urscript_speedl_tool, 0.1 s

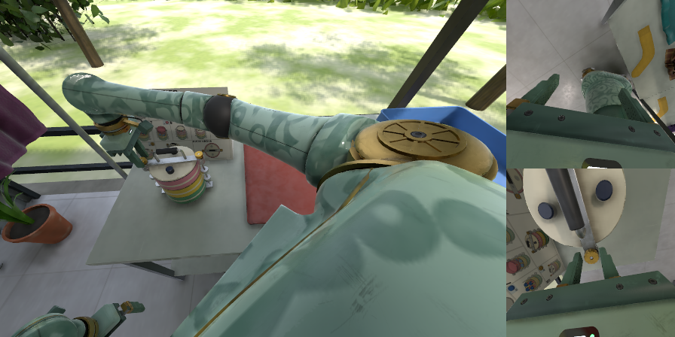R -348 395 351, 0 100 1, 10 1 -100, 32. L -357 616 -58, 0 100 0, 65 0 76, 110. Base. Head -50 52. Camera 1385, 0 78 62, 100 0 0

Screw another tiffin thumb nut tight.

speedl(in_tool([0.000, 0.000, 0.000, 0.00, 0.00, 0.00]), a=5) # right
rq_move(225) # right
speedl(in_tool([0.000, 0.000, 0.000, 0.00, 0.00, 0.00]), a=5) # left
rq_move(0) # left
set_base([0.000, 0.000, 0.00])
set_head([0.00, 0.00])
